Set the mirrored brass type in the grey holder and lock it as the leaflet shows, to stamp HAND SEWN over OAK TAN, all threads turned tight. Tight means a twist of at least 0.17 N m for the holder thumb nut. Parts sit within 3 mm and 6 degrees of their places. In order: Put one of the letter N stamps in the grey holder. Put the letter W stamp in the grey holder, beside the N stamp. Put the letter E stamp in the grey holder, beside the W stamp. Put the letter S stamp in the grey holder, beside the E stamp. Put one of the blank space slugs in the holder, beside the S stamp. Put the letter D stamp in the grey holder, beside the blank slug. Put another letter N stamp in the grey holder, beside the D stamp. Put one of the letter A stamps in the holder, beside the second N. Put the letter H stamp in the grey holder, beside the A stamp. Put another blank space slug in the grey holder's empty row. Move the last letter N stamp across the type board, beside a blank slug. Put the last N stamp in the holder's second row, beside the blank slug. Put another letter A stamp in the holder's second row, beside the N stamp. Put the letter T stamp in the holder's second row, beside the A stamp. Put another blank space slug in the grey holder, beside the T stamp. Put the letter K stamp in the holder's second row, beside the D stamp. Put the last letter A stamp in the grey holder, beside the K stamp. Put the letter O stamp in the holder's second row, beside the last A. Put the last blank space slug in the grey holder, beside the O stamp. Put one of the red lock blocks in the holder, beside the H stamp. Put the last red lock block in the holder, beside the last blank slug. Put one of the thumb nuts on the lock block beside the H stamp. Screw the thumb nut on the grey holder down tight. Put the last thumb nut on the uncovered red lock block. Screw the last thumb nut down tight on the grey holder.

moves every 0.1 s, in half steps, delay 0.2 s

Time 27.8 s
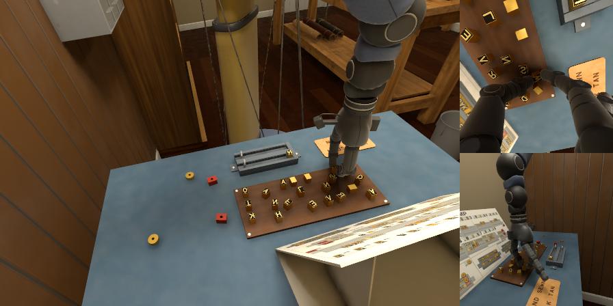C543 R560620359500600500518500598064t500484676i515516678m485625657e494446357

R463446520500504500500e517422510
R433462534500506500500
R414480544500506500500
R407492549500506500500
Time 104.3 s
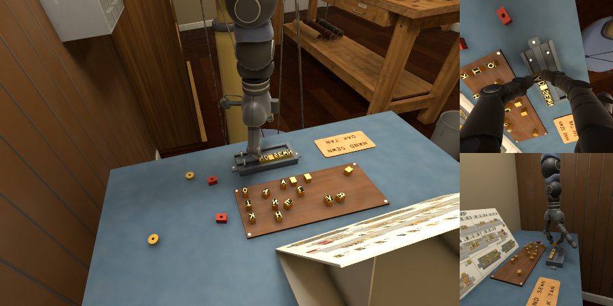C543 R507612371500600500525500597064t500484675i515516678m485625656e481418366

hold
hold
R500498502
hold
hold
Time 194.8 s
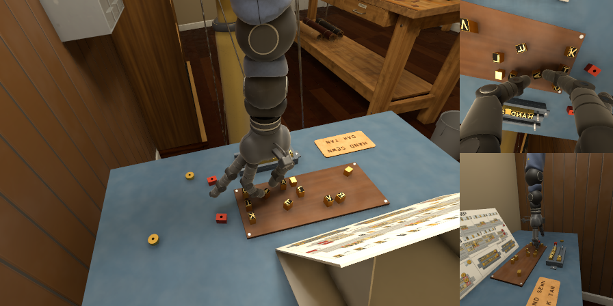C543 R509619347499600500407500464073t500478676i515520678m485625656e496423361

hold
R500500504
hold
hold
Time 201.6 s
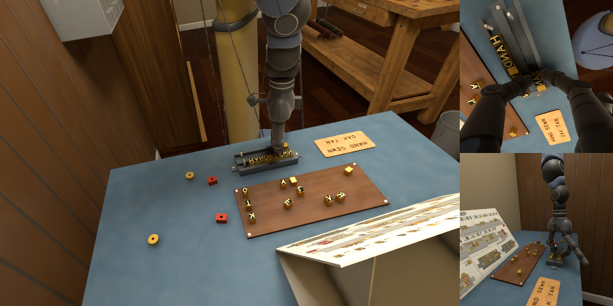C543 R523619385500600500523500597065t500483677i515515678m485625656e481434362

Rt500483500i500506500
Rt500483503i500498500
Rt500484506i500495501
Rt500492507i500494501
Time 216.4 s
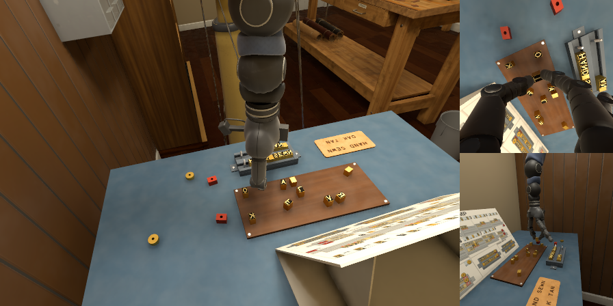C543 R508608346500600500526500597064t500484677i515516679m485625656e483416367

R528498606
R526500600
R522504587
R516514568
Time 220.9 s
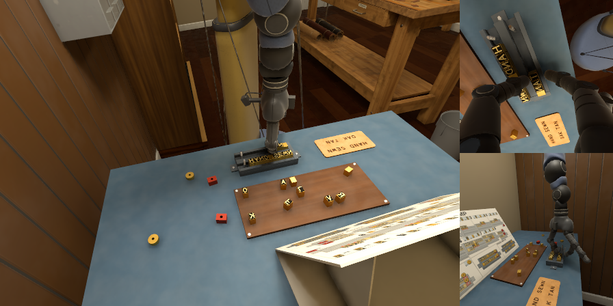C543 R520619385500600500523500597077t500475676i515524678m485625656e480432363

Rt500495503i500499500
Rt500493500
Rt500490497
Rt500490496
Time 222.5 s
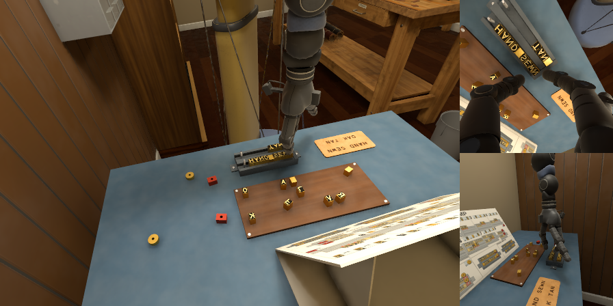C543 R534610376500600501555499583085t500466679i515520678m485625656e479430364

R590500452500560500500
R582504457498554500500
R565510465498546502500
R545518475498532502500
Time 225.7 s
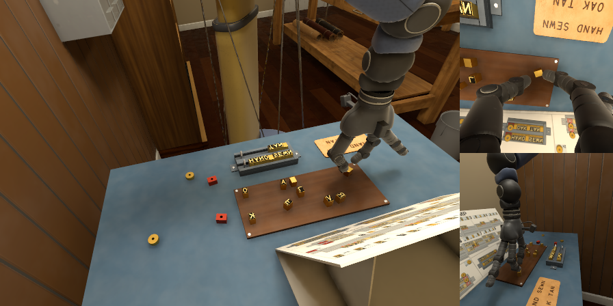C543 R565617357500600500597500524072t500478677i515520678m485625656e478465361

R502516502
R500514502
R498508504
R498502504
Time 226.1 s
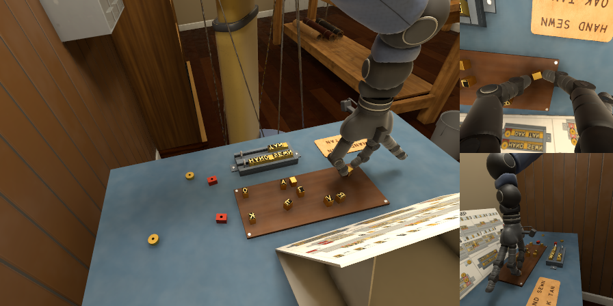C543 R566621357500600501597500524072t500478677i515520678m485625656e478469361

R500500502
hold
hold
hold
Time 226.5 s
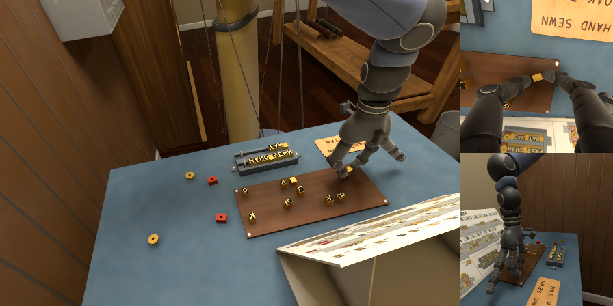C543 R566622358500600501597500524072t500478677i515520678m485625656e479471361

Rt500506500i500494501
hold
Ri500495500
Rt500503499i500496499
Rt500504499i500495499
Rt500506498i500493498
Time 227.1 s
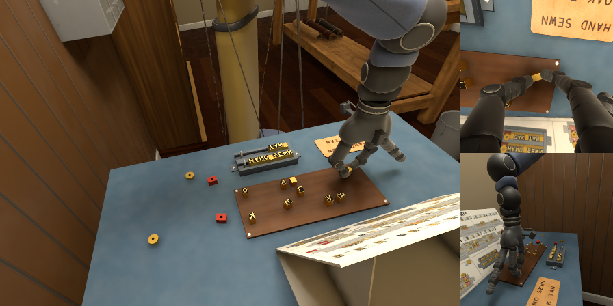C543 R566622357500600500597500524066t500482677i515517679m485625656e479471361

Rt500507498i500491497
Rt500507497i500489496
Rt500507497i500488495
Ri500486494
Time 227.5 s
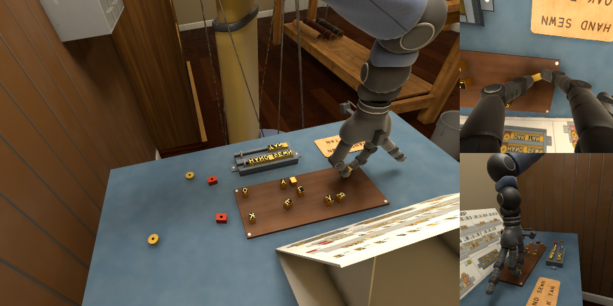C543 R566622357500600500597500524065t500484677i515516679m485625656e479471361

hold
hold
R500482504
R498466504
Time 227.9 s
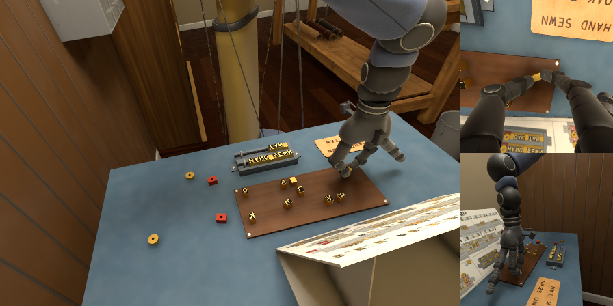C543 R566622357500600500597500524064t500484677i515516678m485625656e479471361

R498452504
R491444507500496500500
R466450518500480500500
R438466533500464500500
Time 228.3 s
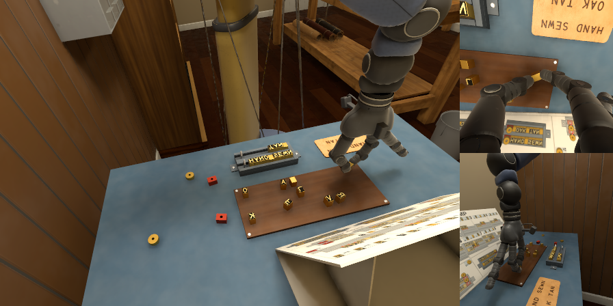C543 R565617358500600500597500524064t500483677i515515678m485625656e478465361

R420478543500452500500
R410488546500446500500
R408494547502444498500
R410496548502444498500
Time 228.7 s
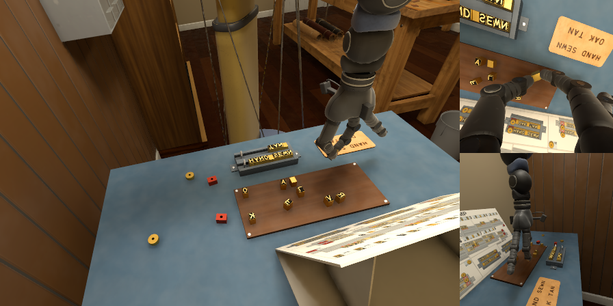C543 R554609364499600499589501546064t500483677i515515678m485625656e478445362

R408498547500444500500
R410498546500446500500
R412500544502450500500
R425502539500456500500
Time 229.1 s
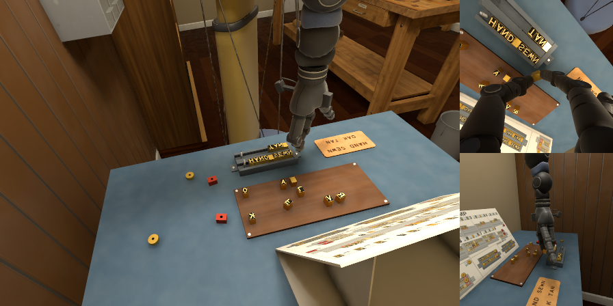C543 R535609374500600499561501579064t500483677i515515678m485625656e479428364

R442512531500466500500
R459518521500476498500
R478518512502488498500
R491514507
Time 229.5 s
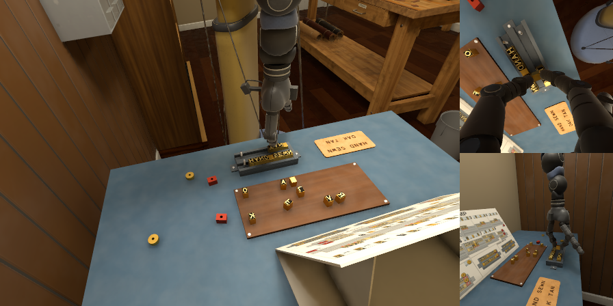C543 R518610382499600500532501595064t500483677i515515678m485625656e481422365

R498508504500500502500
hold
hold
hold
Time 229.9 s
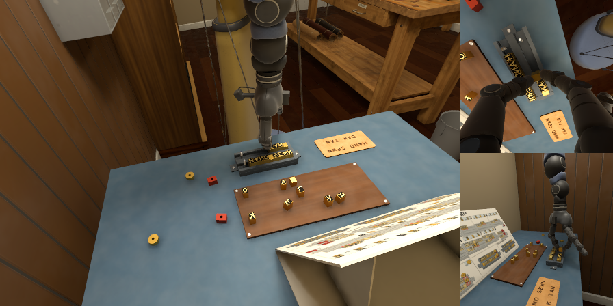C543 R515614383500600500526500596064t500483677i515515678m485625656e481424365

hold
hold
hold
R502498502
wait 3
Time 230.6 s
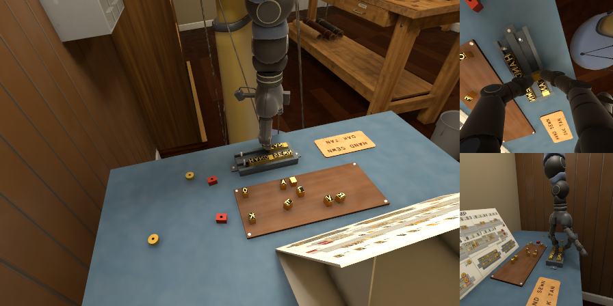C543 R516614383499600500527500596064t500483677i515515678m485625656e481425365

R498506502500496500500
R498516502500494500500
R500518502
R500514502498498500500
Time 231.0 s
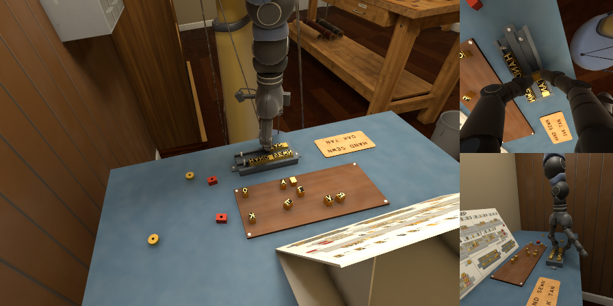C543 R516615383499600501525500597064t500483677i515515678m485625656e480426364

R500508502
R502502504
R503500504
R504502502
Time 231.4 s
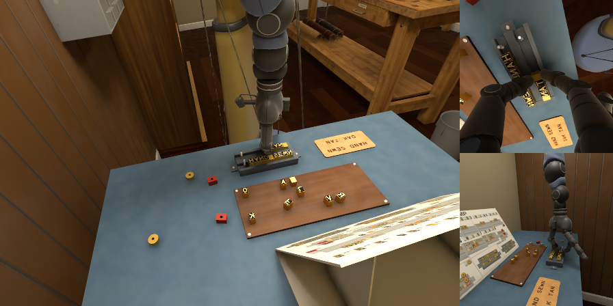C543 R516619383499600500523500597064t500483677i515515678m485625656e480430364

R504502502
R502502502
Rt500501500i500498500
hold
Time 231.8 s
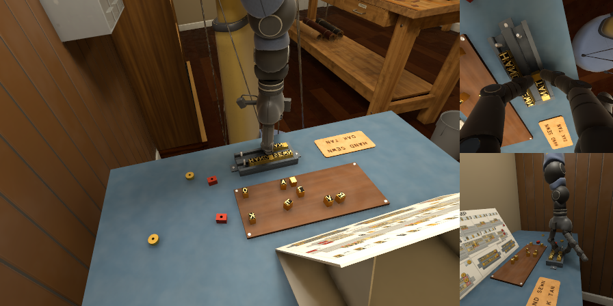C543 R516619383499600500523500597064t500484677i515515678m485625656e480431363

Ri500497499
Rt500502500i500495499
Rt500494500i500498499
Rt500488499i500500499
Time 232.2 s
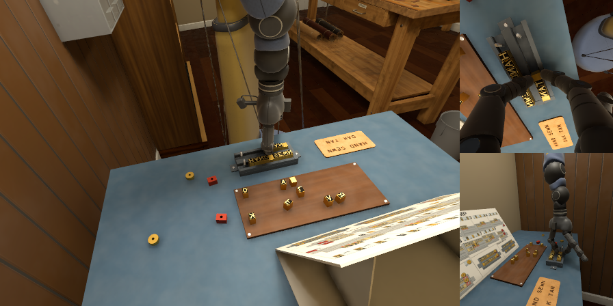C543 R516620383499600500523500597065t500483677i515516679m485625656e479432363

Rt500486498i500502499
Rt500484500i500504500
Rt500481502i500505501
Rt500482505i500503501
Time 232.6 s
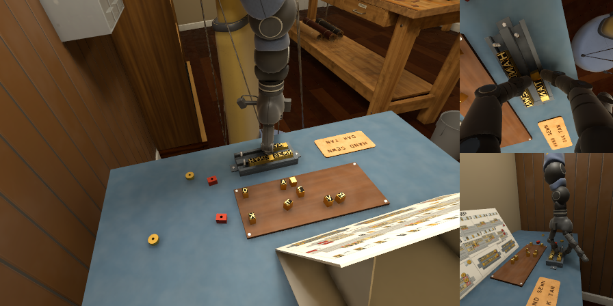C543 R517620384499600500523500597069t500479674i515517678m485625656e479432363

Rt500485507i500502502
Rt500493507i500499501
Rt500497506i500498500
Rt500497506
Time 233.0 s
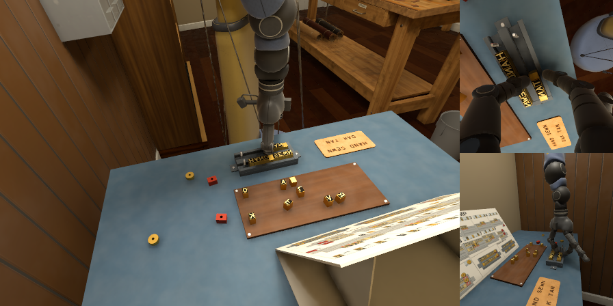C543 R517620384500600500523500597074t500477675i515521679m485625656e479432363

Rt500495504
Rt500492503
Rt500488500
Rt500489497
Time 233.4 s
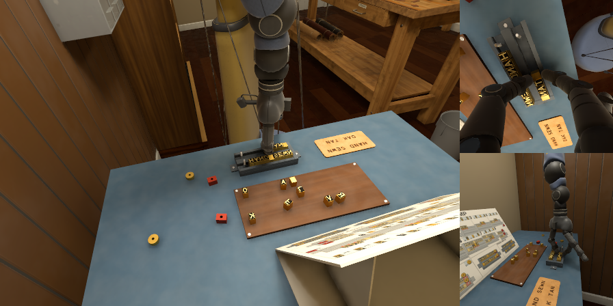C543 R516619383499600500524500597068t500482679i515519679m485625656e480431363

R500498498t500489496
R500492496t500490496
Rt500488499
Rt500489503
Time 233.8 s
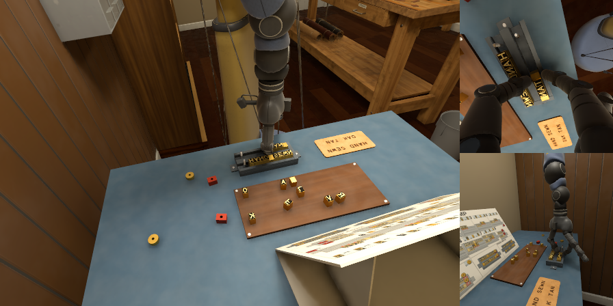C543 R517620384499600500524500597071t500479673i515518679m485625656e479432363

Rt500492507
hold
hold
Rt500496504i500502499
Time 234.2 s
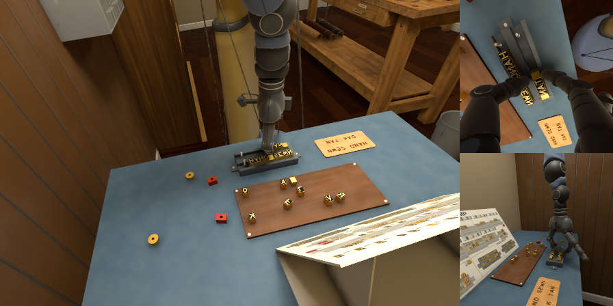C543 R517619384499600500524500597073t500476674i515519679m485625656e480431363

Rt500498504
Rt500499504
Rt500498504
Rt500496503
Rt500492502
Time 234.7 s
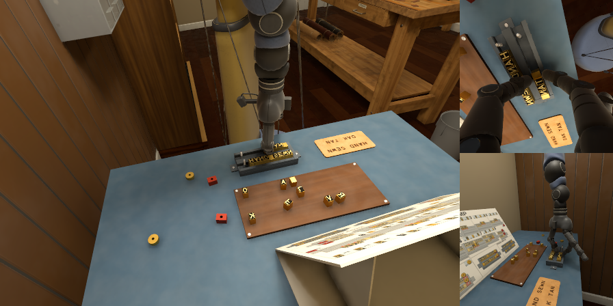C543 R517619383499600500524501597070t500480677i515520678m485625656e480430364

Rt500489500
Rt500487498
Rt500489496
Rt500488497
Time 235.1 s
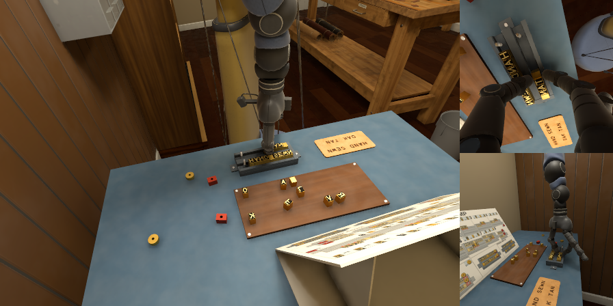C543 R517619383499600500524500597069t500481677i515520678m485625656e480431363

Rt500489500
Rt500492505
R498498500t500494507
R498494500
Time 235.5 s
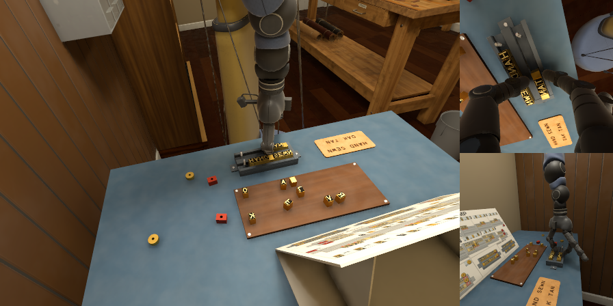C543 R517619383500600500523500597075t500475671i515520678m485625656e480431363

R498490500
R498480500
R498472498t500494502
R496468485t500497501
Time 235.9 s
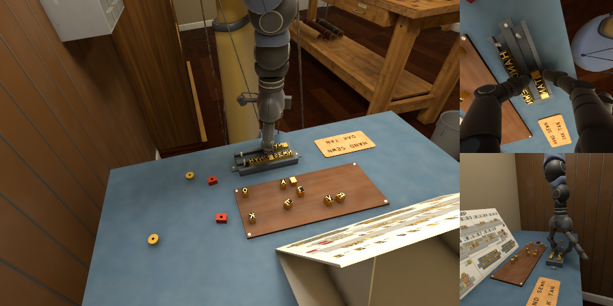C543 R517618384500600500523500597075t500476676i515520678m485625656e480430364

R490466469500498500500t500499501
R484476448
R480488429500498498500
R478496419500498498500
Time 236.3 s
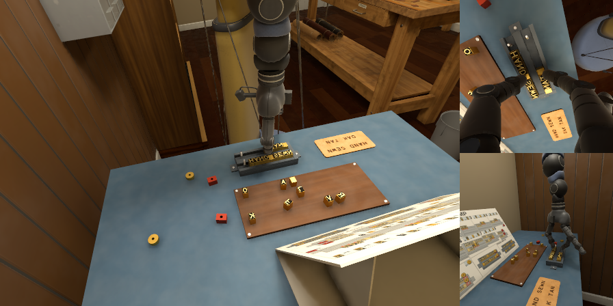C543 R516612380499600500523500597081t500470678i515520678m485625656e481422365

R474498412500496500500
R475496408
R475496408500496500500
R475498408
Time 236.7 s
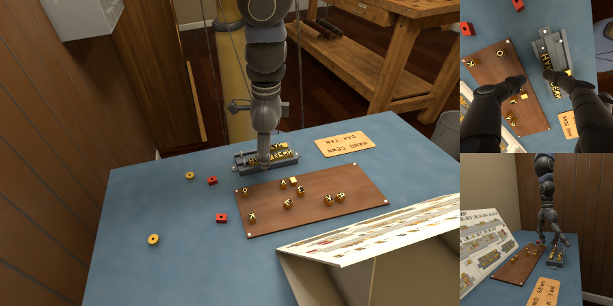C543 R511611362500600500521500598081t500470679i515520678m485625656e482418366

R476500413498498500500
R478500419498498502500
R480504429498498502500
R484512446498498500500
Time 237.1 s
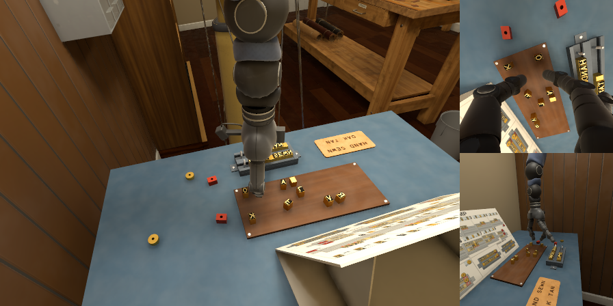C543 R506611342500600501519499598081t500470679i515520678m485625656e482419366

R488520462498498500500
R494518483
R498512496
R500506502
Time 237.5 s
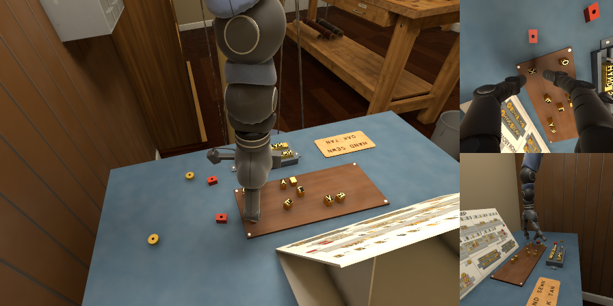C543 R502614329500600501517499598081t500470679i515520678m485625656e481424365

hold
hold
hold
hold
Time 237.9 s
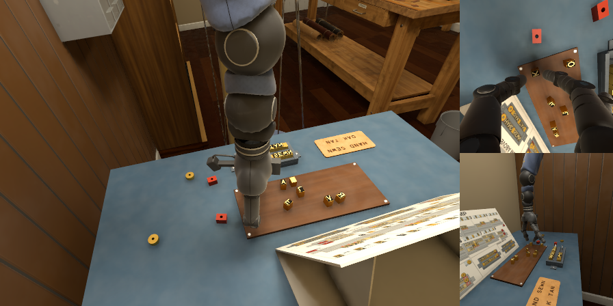C543 R502616328500600500517500599081t500470679i515520678m485625656e481426364

Rt500505498
Rt500507498
Rt500507498
Rt500505499
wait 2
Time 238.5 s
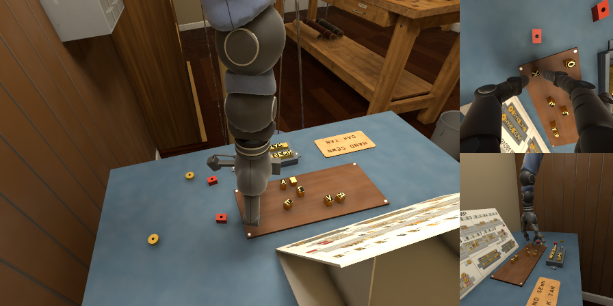C543 R502616328500600500517500599075t500475677i515520678m485625656e481426364

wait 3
R498504500
R496512498500498500500
R496516498
R498516502
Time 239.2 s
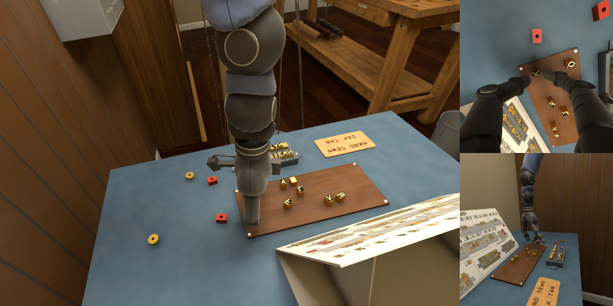C543 R502617328500600500517500599072t500478677i515520678m485625656e480427364

R500514504
R500510502
R500504502
hold
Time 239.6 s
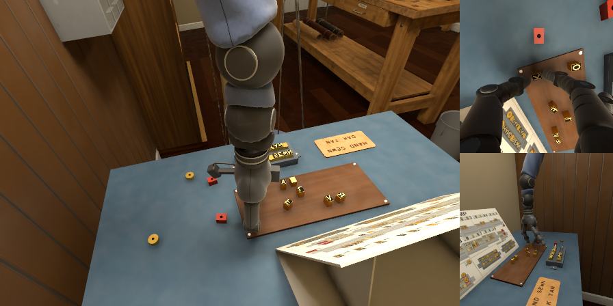C543 R502621327500600500516500599072t500478677i515520678m485625656e480431363

hold
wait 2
Rt500506500i500494500
hold
hold
